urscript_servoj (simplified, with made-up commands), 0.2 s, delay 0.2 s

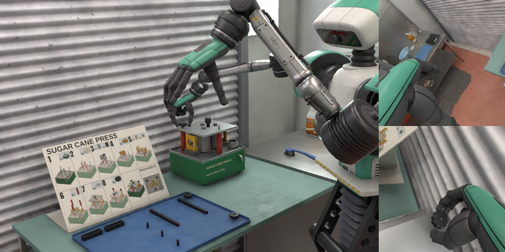R joints 28 96 -45 64 115 -42 -21, 385 -721 231, -1 0 -100, 96 -30 -1, 34, tips 15 22 124, 23 71 125, 6 71 125, -10 40 66, -21 40 59. L joints 89 41 -44 95 62 -109 38, 504 207 526, 0 0 -100, -100 0 0, 96, tips 15 12 123, 21 -106 124, 4 -106 125, -13 -107 122, -28 -104 102. Torso joints 447. Base. Camera 688 1153 739, -17 -95 -26, -98 18 -4
right: servoj([0.4899, 1.6842, -0.7918, 1.1206, 2.0137, -0.7355, -0.3581])
right: rq_move(165)
right: set_thumb([0.015, 0.022, 0.124])
right: set_index([0.023, 0.071, 0.125])
right: set_middle([0.006, 0.071, 0.125])
right: set_ring([-0.010, 0.040, 0.066])
right: set_little([-0.021, 0.040, 0.059])
left: servoj([1.5505, 0.7139, -0.7721, 1.6618, 1.0892, -1.8986, 0.6683])
left: rq_move(0)
left: set_thumb([0.015, 0.012, 0.123])
left: set_index([0.021, -0.106, 0.124])
left: set_middle([0.004, -0.106, 0.125])
left: set_ring([-0.013, -0.107, 0.122])
left: set_little([-0.028, -0.104, 0.102])
set_torso([0.447])
set_base([0.000, 0.000, 0.0000])

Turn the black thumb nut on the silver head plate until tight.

right: servoj([0.7842, 1.3840, -0.6410, 0.6542, 1.9447, -1.2349, -1.1298])
right: rq_move(224)
right: set_thumb([0.015, 0.028, 0.124])
right: set_index([0.023, 0.067, 0.125])
right: set_middle([0.006, 0.065, 0.125])
right: set_ring([-0.010, 0.040, 0.065])
right: set_little([-0.021, 0.039, 0.060])
left: servoj([1.5504, 0.7149, -0.7719, 1.6627, 1.0893, -1.8988, 0.6681])
